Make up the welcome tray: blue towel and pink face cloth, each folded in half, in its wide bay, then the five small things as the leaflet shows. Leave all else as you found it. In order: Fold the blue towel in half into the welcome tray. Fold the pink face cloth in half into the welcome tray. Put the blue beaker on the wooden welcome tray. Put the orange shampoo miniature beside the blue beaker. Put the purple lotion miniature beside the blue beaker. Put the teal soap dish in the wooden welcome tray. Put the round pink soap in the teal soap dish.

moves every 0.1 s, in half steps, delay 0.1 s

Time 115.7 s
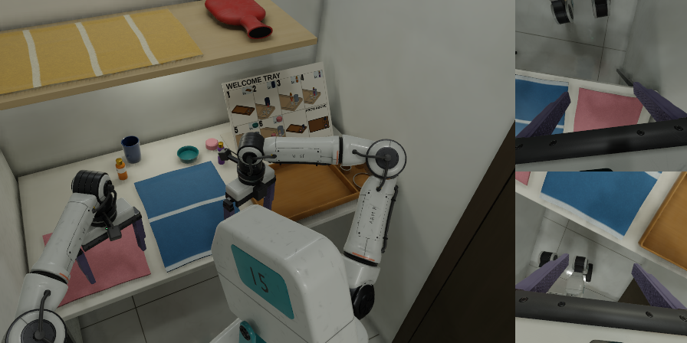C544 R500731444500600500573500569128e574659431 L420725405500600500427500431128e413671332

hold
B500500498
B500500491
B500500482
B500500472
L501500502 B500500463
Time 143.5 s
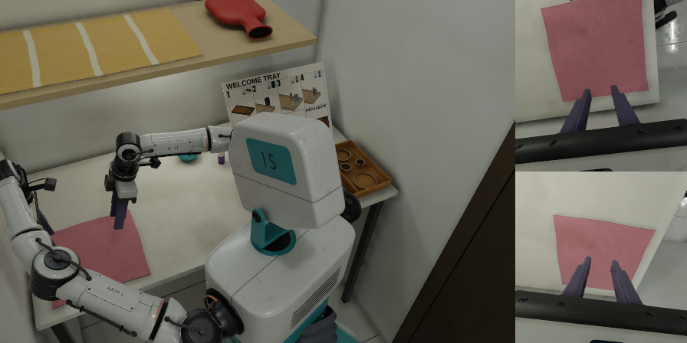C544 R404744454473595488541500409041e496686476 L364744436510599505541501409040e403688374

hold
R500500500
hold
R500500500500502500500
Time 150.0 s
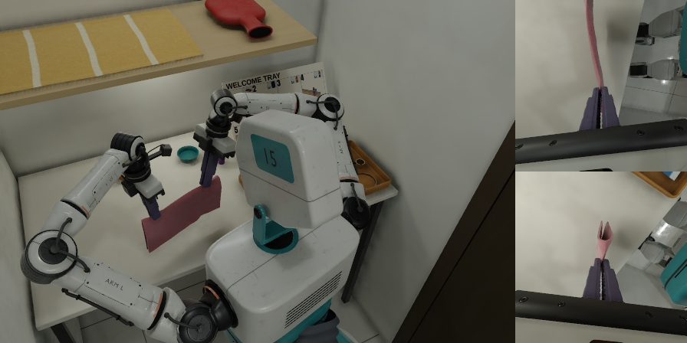C544 R471729480477595480566500425004e562680503 L438729452509599508566500425004e406669379

R503500500 B500500427
B500500425
B500500425
B500500427
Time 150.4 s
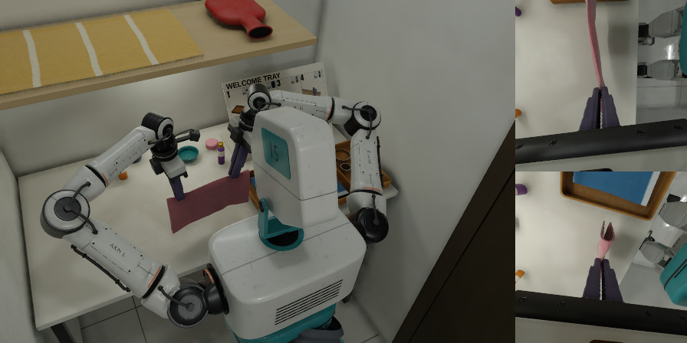C544 R493729490473595486547500412004e588680491 L455729470511599505547500412004e407669407

B500500433
B500500440
B500500449
L499500498 B500500459
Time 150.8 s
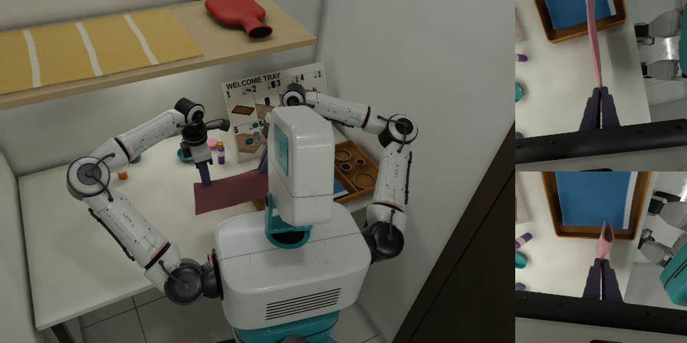C544 R516729495471595492527500404004e606680478 L474729483511599503527500404004e413669428

B500500471
R497500500 B500500484
L497500500
R497500500
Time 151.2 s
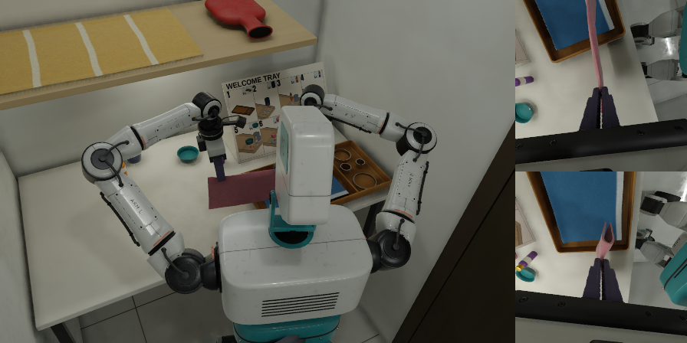C544 R522729495470595493522500402004e610680473 L479729486512599502522500402004e415669435

hold
hold
hold
hold
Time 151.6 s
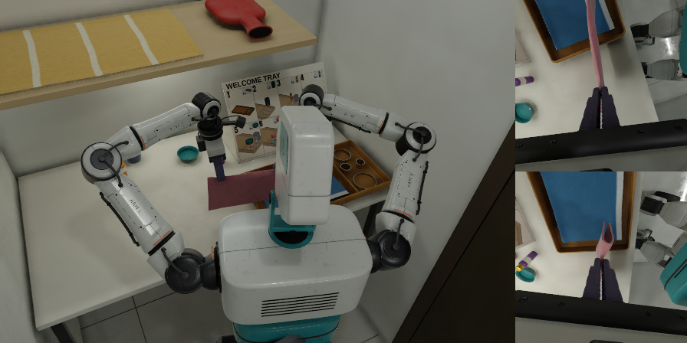C544 R521729495471595493522500402004e610680474 L479729485512599502522500402004e415669434

hold
hold
hold
hold
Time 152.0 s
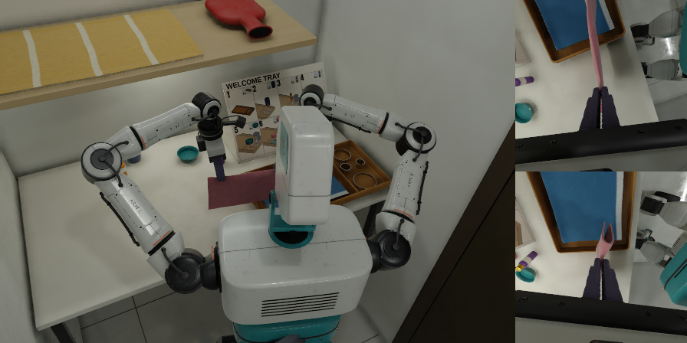C544 R521729495471595493522500402004e610680474 L479729485512599502522500402004e415669434

hold
hold
R543500513500494500500 L546500505500494500500
R587500528500490500500 L591500511500490500500
R609500536500488500500 L614500513501488502500
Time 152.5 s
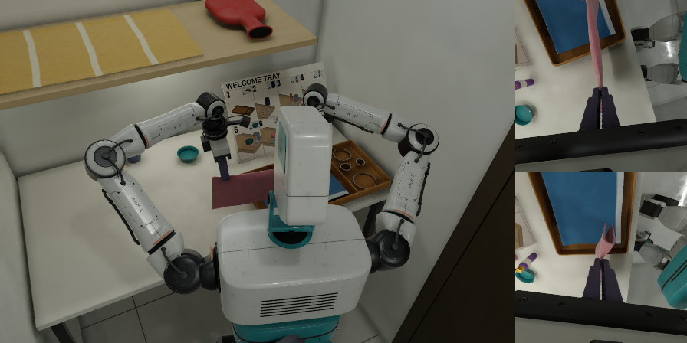C544 R530729498471595492526500403004e616683472 L488729487512599503526500403004e421667439

R605500534500486500500 L612500515500486500500e588472541
R601500532500486500500 L607498514500486500500e592476534
R602500534499488498500 L608498516502488499500e593482531
R602500534500488497500 L611500513502488499500
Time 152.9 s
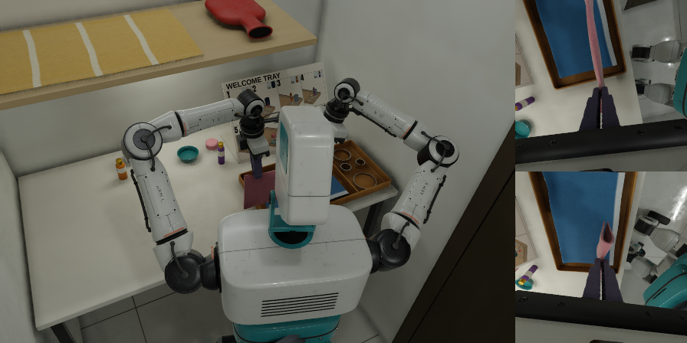C544 R556729506471595489536500407004e628688467 L515729490510599504536500407004e442662447

R597504530502486499500 L604504514502486499500
R575520523502490499500 L579518509502490499500
R547534515500494497500e516514491 L549534508502494499500
R514542520e501510502 L516542518
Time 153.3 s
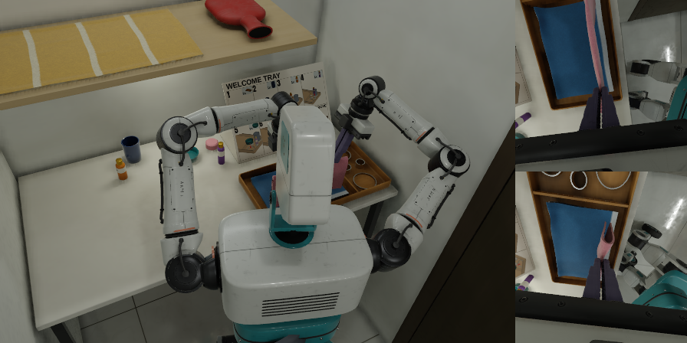C544 R570733510472595487542500409004e634692464 L530733491510599505542500409004e457663452

R492544531e486508515 L492544531
R480542544 L478542542
R476538552 L475538550
R473540555 L473538555
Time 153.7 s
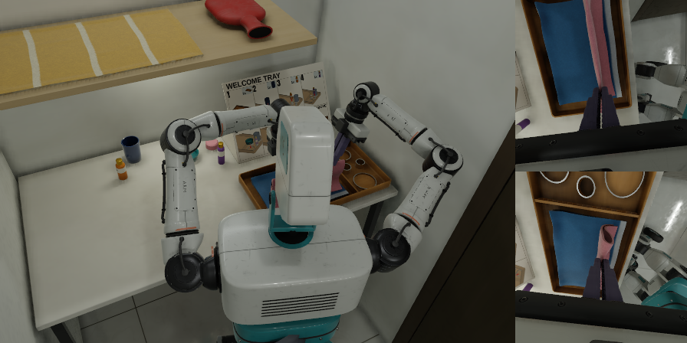C544 R567742519473595487542500409004e628694469 L527742500510599505542500409004e457669456

R473542555 L473542555
R475546550 L475546550
R478548545 L478550545e501528517
R483552541 L481552540
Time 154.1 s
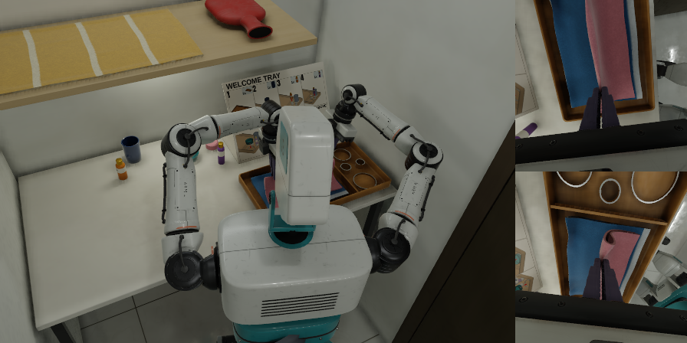C544 R561752530473595487542499409004e619698476 L521752511510599505542500409004e456676461

R484556537 L484554537
R485556534 L485556534
R485552531 L485552531
R490532519 L490532519
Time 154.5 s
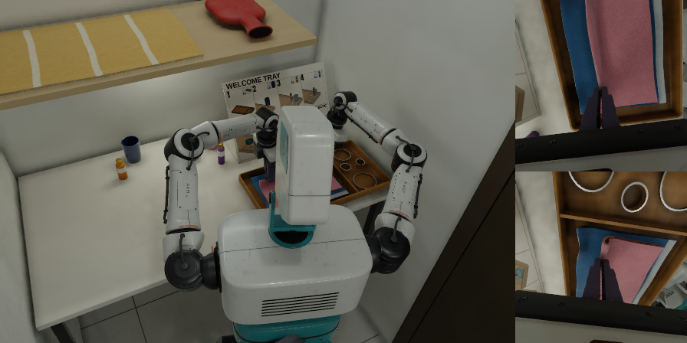C544 R558764537473595487542499409004e611703480 L518764519510599505542500409004e457684465

hold
hold
hold
R501500502500500500521 L500500500500498500521
